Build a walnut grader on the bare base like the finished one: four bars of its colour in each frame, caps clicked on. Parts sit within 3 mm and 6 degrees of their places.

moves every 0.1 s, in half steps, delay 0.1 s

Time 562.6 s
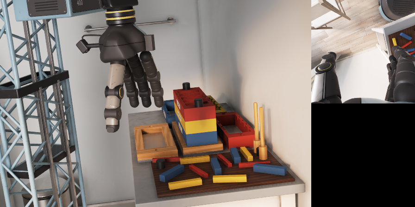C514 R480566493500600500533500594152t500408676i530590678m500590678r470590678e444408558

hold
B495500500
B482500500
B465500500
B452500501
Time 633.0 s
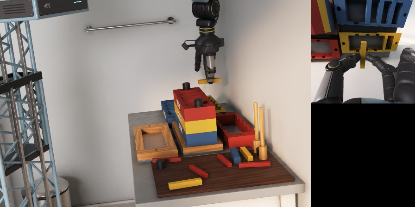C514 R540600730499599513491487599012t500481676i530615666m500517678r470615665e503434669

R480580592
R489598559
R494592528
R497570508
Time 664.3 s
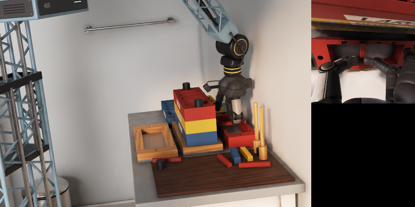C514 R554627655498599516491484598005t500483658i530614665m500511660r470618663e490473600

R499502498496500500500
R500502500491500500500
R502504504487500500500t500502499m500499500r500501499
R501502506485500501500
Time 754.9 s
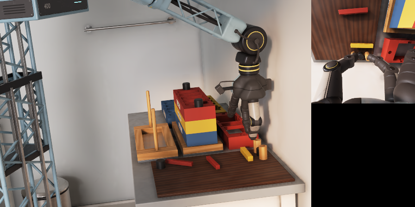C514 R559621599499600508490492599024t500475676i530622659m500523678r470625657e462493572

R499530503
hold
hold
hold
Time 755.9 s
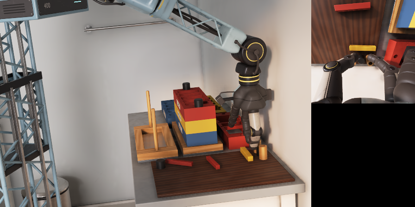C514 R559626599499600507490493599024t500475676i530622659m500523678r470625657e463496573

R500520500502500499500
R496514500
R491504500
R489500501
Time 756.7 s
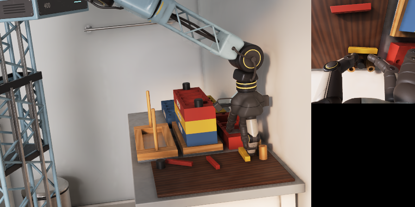C514 R556629599500600507490493599024t500475676i530622659m500523678r470625657e461497572

R488500499
R488500499e489502492
R490500498e490504494
R493500499
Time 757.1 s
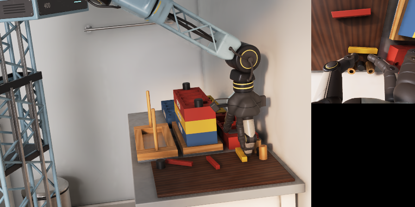C514 R554629598500600507490493599024t500475676i530622659m500523678r470625657e459497570

hold
hold
hold
R500482500
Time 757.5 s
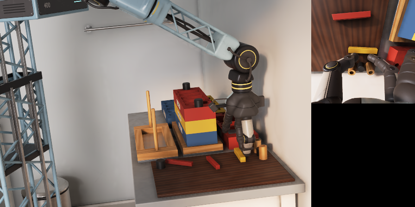C514 R553629598500600507490493599024t500475676i530622659m500523678r470625657e459497570

R500460500500502500500
R495428498500512500500e489450481
R488412499500526500500e479438475
R483418497500544500500e471438472
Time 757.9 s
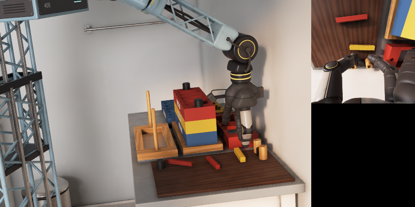C514 R552618598501600507499493600024t500475676i530622659m500523678r470625657e456488567

R477440498500558500500t500501500i500502498m500499500e473444477
R472466498501568502500i500503497e475462481
R472476498501570502500e480468486
R472488498501568502500i500504496e480476487
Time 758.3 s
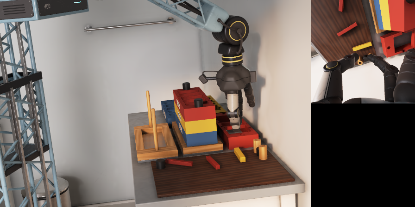C514 R547609598503600506541493591023t500476676i530622660m500522678r470625657e451479563

R474490497498568501500e484472490
R473498500499568503500
R478496500501570502500i500503497
R481494498500570500500e491478495
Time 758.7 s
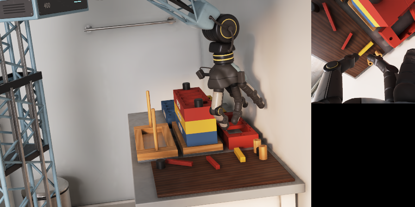C514 R543607597505600504578494562023t500476676i530622660m500522678r470625657e449473561

R481494498500568500500i500503497e491482495
R482494500501568502500e491486495
R487494500501568502500e497486499
R489494501499568503500e501484502
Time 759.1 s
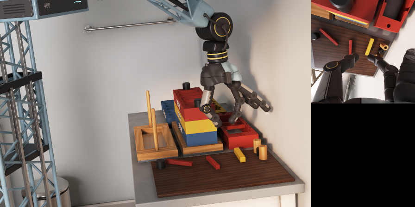C514 R539606597505600501598495519023t500476676i530621660m500522678r470625657e448470560

R489494501498568501500i500503497e504488503
R492492502500568500500
R491496500501570502500
R495496498501570502500i500503497e504492503
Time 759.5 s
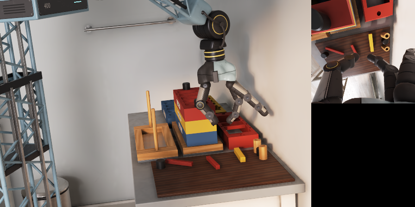C514 R537605597505600499596495471023t500476676i530620661m500522678r470625657e448467561

R496496500501568502500
R496494500500568500500i500503497e504494503
R497494499500568500500i500503497
R500494500500568500500i500503497e504494503
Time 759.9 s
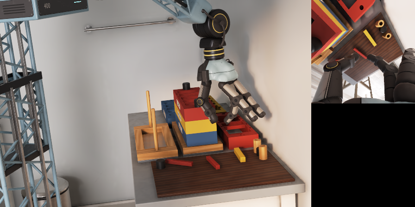C514 R536604597503600497572496430023t500476676i530618663m500522678r470625657e449466562

R503494501503568501500i500503497
R504494503503568501500e506498504
R503494501502570499500i500505496
R505494502500568500500e506500504
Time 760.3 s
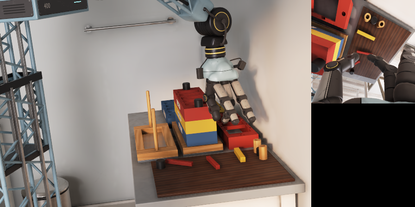C514 R537603597501600498531497405023t500476676i530616664m500522678r470625657e450464562

R507496501500568500500i500506495
R510496502502568499500i500505496
R509496500502570499500i500504496e510496506
R512494501502568499500e506502504
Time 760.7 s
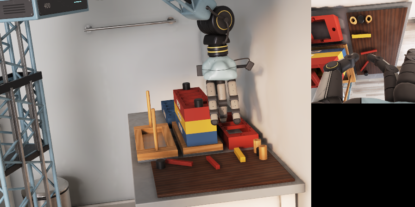C514 R539602597500600498484498401023t500476676i530623659m500522678r470625657e452464563

R513494500500568500500e510500506
R516494501500568500500e513496509
R517496503500568500500e517494512
R520496504502568499500e513498509
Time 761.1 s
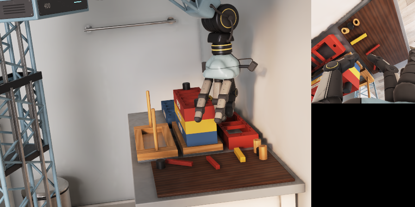C514 R542601597500600498440498420023t500476676i530624657m500522678r470625657e454463565

R521498503502566499500e520494514
R517502503502550499500e538460533
R510506506500534500500e564420562
R508502503500524500500e582396589
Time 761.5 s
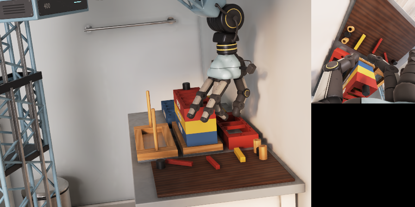C514 R545602598500600500415500447022t500476676i530624657m500522678r470625657e462456572

R509502500500522500500e574416588
R509500496500522500500e558442574
R506508499500524500500e550462567
R509520500500530500500e561474579
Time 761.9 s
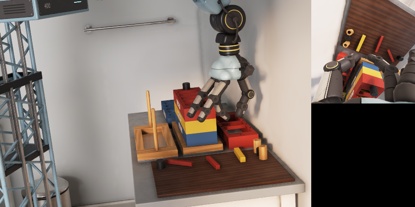C514 R546602598500600500408500461022t500476676i530624657m500522678r470625657e474443587

R513536505500538500500e571490590
R517546503498542501500e571508590
R513570500498536501500e566542575
R508594498500528500500e559570562
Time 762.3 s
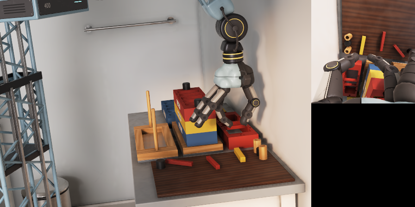C514 R549612598500600500401500487022t500476676i530624657m500522678r470625657e487445604

R504590500e546568549
R503564501499506498500e530548534
R500530500
R496512500
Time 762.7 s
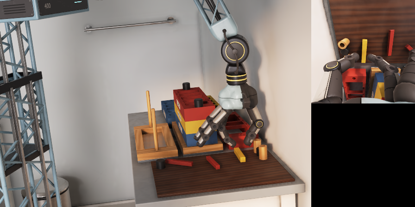C514 R550626598500600500400500494022t500476676i530624657m500522678r470625657e494456610

hold
hold
hold
hold
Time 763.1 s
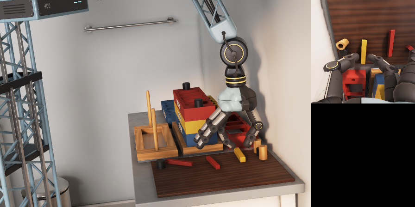C514 R550626598500600500400500494022t500476676i530624657m500522678r470625657e494456611

hold
R498512501500498500500e509508513
R498526501e514520520
R499534503e516526523
R500532500e512528516
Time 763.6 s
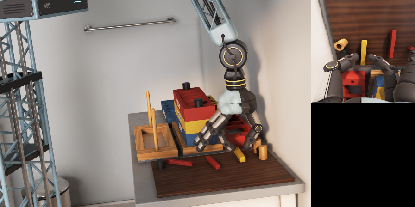C514 R550630598500600500400500493022t500476676i530624657m500522678r470625657e496459613

R499518498
hold
hold
Rt500502500m500499500
Rt500505500m500495500
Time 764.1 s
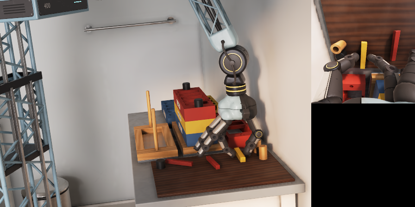C514 R550632598500600500400500493022t500477676i530624657m500522678r470625657e497461614

Rt500505500
Rt500505500m500495500
Rt500505500m500495500
Rt500501499m500498499
Rt500502499i500496503m500497499r500496503
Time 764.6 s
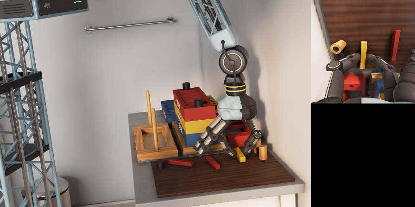C514 R550632598500600500400500493013t500481676i530624657m500517679r470625657e497461614

Ri500494505r500495505
Rt500503499m500496499r500495504
Ri500496503r500494505
Ri500496504
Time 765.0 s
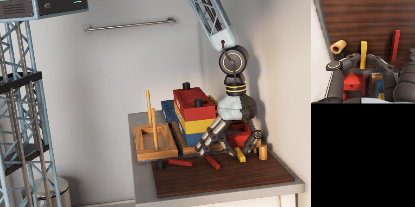C514 R550632598500600500400500493013t500481676i530619662m500517678r470618662e497461614

Ri500496503r500497503
hold
R500496500
R500486500r500502498e505486515
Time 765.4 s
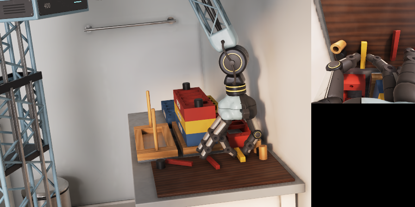C514 R550632598500600500400500493012t500481676i530614665m500517678r470616664e497461614

R498472501e507472523
R499446503e505450529
R501414502500498500500
R499386503
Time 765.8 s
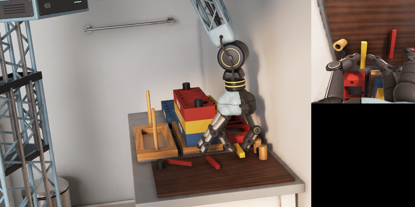C514 R550622599501600500400501492012t500481676i530615665m500517678r470614666e497451619

R496370506499496503500
R494366514499490503500
R492364524501486502500e463384520
R484370539502478504500e458388523
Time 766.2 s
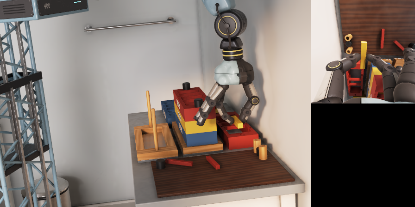C514 R549600600500600499401500488012t500481676i530615665m500517678r470614666e492428624

R474380557500466504500e458394532
R467410583498452505500e466412544
R462448603499442507500
R456480615499436507500
